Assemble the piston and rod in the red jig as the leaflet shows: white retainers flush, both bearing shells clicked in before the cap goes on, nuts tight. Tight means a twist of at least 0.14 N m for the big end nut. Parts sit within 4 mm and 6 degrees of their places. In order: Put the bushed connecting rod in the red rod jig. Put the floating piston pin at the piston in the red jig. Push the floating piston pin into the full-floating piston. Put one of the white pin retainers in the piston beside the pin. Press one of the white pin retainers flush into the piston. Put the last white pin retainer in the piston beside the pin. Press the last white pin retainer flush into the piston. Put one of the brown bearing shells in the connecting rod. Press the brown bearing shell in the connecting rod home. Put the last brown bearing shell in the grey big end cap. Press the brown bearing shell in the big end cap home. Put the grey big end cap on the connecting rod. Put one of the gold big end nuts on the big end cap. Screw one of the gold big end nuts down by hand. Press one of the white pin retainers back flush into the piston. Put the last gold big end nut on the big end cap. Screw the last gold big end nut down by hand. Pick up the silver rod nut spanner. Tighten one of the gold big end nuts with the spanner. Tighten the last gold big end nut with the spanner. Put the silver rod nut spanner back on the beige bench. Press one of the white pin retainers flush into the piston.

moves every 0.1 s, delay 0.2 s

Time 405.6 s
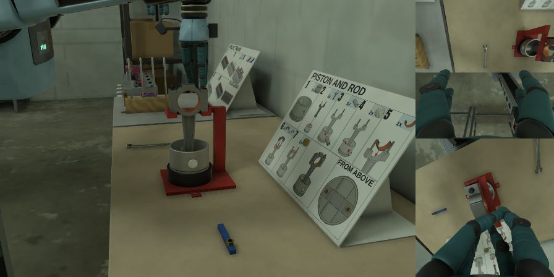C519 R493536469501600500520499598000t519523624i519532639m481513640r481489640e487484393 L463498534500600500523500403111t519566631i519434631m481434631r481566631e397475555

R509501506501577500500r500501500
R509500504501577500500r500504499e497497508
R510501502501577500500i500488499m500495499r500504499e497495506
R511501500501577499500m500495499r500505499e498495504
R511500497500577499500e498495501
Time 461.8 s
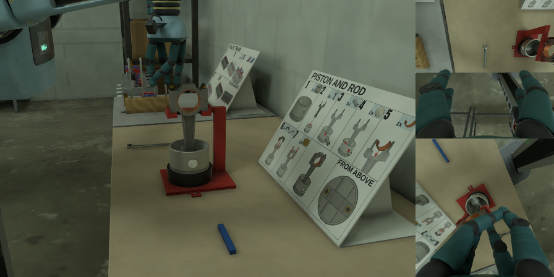C519 R478534460500600500404500528000t519522623i519532639m481510640r481490640e489483384 L463498534500600500523500403111t519566631i519434631m481434631r481566631e397475555

R499504499m500500499
R499507499500503500500m500500499
R496508500500522500500
R493505502500544500500t500506495i500490499e498494506
R491504505500563500500m500502501
R491503507500572500500t500506496m500503501
R493501509500575500500m500501501r500503499
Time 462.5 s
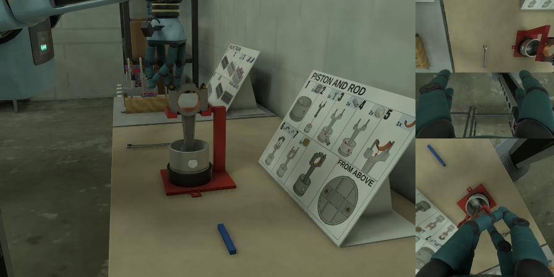C519 R477536460500600500414500551000t519522623i519531639m481512639r481487640e488482385 L463498534500600500523500403111t519566631i519434631m481434631r481566631e397475555

R494500509500576500500m500496500r500505499e496491511
R496500510500576500500m500494499e495489512
R498499511500577500500t500506495m500497500r500504499e495490512
R501499511500577500500r500505499e495490511
R503499510501577500500i500490500m500498500r500506499e495491510
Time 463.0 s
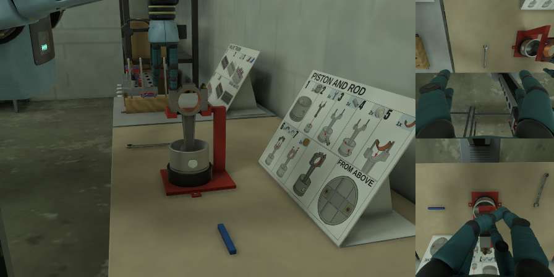C519 R475537464500600499486501599000t519522624i519532639m481514640r481486640e487480388 L463498534500600500523500403111t519566631i519434631m481434631r481566631e397475555

R506500509501576499500t500506494e495490508
R507500507501572499500i500490500r500506499e495490506
R506500504501554500500i500490500m500497499r500507499
R504499501r500508498
R502496500500514500500t500506495
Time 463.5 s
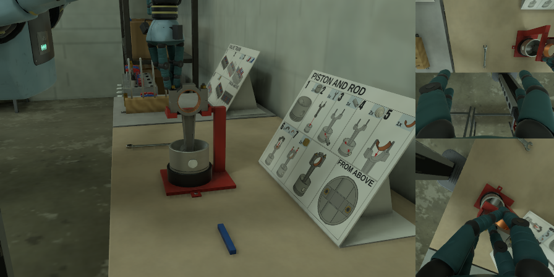C519 R477536468500600499582500557000t519522623i519532639m481513640r481487640e485475393 L463498534500600500523500403111t519566631i519434631m481434631r481566631e397475555

R500492499500501500500m500494498r500508498
R497492497500479500500i500490499
R493493495500456500500r500509498
R492497492500437500500m500497500e504508494
R492499490500428500500m500501501r500498501e505510492
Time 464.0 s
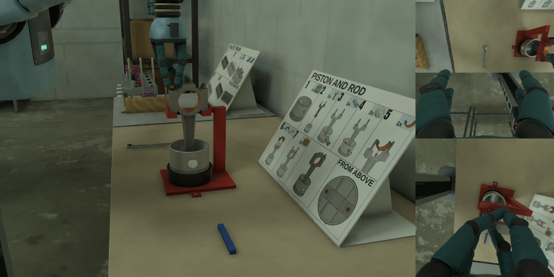C519 R478535469499600500589501545000t519522623i519532640m481510639r481490639e484474393 L463498534500600500523500403111t519566631i519434631m481434631r481566631e397475555

R493500487500425500500t500506495m500502501r500496501e505509491
R495500487500424500500r500496501e505510490
R497500487500424500500e505510490
R500500487500424500500t500506496i500490499r500498500e505511490
R503499487500424500500r500498500e505512489
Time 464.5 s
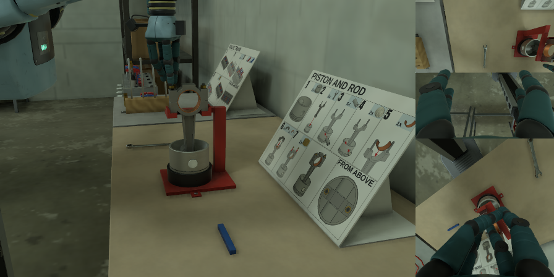C519 R475534465500600500520500598000t519522623i519531639m481510640r481491640e486478390 L463498534500600500523500403111t519566631i519434631m481434631r481566631e397475555

R505499488500423500500r500499500e504511491
R508499489499423500500t500506495e503509493
R508500492499427500500r500501500
R506500494500446500500
R503501496500468500500t500506495i500490500
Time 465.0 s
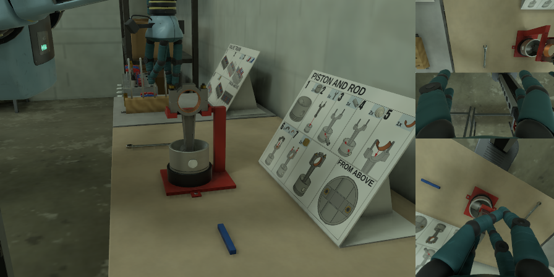C519 R477534461500600500427500569000t519522624i519532639m481510640r481489640e488482385 L463498534500600500523500403111t519566631i519434631m481434631r481566631e397475555

R501504498
R499507499500499499500r500499500
R496507500500521499500i500490499r500498500
R493505502500544500500
R491504505500563500500m500499500e498495507
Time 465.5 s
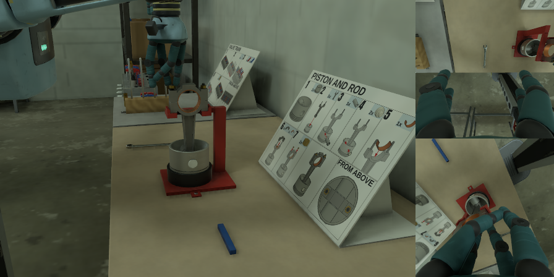C519 R478535460500600500404500528000t519523623i519532639m481511640r481490640e489484384 L463498534500600500523500403111t519566631i519434631m481434631r481566631e397475555

R491502507500572500500i500490499r500503499e497492510
R493501509500576500500r500504499e496489511
R494500509500576500500m500498500e496490510
R496500510500577500500e495489512
R499500510500577500500
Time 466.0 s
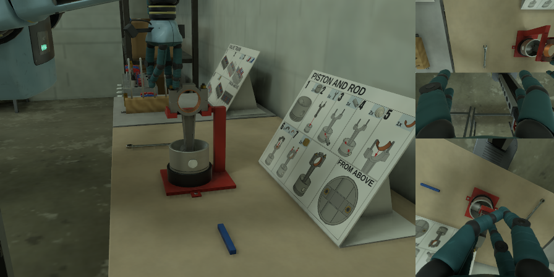C519 R476537463500600500457501590000t519523623i519532639m481514640r481486640e488481388 L463498534500600500523500403111t519566631i519434631m481434631r481566631e397475555

R501500511501577500500i500490500
R504500510501576500500m500497499r500504499
R506499509501576500500t500505495r500505499e496492507
R507499507501573500500r500508499e495489508
R506500504500554499500m500494498r500509499e496492505
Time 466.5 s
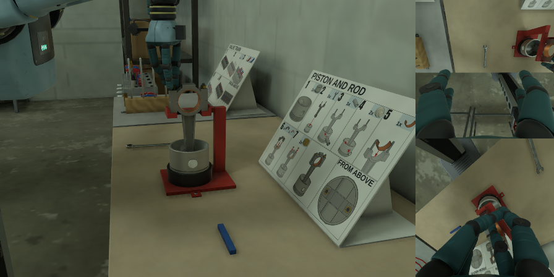C519 R476537467500600499546501589000t519523623i519532639m481514640r481486640e486479391 L463498534500600500523500403111t519566631i519434631m481434631r481566631e397475555

R504499501500532500500t500506495r500506499e498496503
R502496500r500505499
R500492499501501500500m500491498r500506499
R496492497501479500500i500490499m500489497
R493494494501456499500
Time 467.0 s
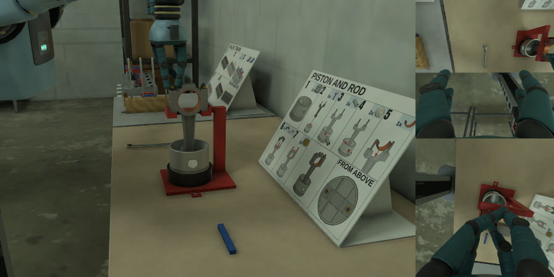C519 R478536469499600499591501542000t519522623i519532639m481513640r481487640e485476393 L463498534500600500523500403111t519566631i519434631m481434631r481566631e397475555

R491497492500437500500m500497500e503506495
R492499490500428500500t500506496m500501501r500499500
R494499488500425500500m500502501r500498500
R495500487500424500500i500490499m500503501r500497500
R498499486500424500500m500504501r500497500e505510489
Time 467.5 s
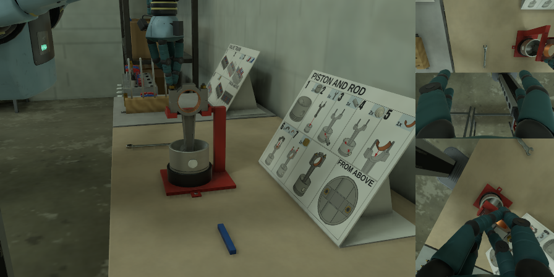C519 R476534467500600500557500582000t519523623i519532639m481506639r481491640e486477391 L463498534500600500523500403111t519566631i519434631m481434631r481566631e397475555

R500500487500424500500t500505495e504509490
R503500487499424500500i500490500e503507492
R505500488499423500500t500505495e503508493
R507499490500423500500
R508499492500427500500
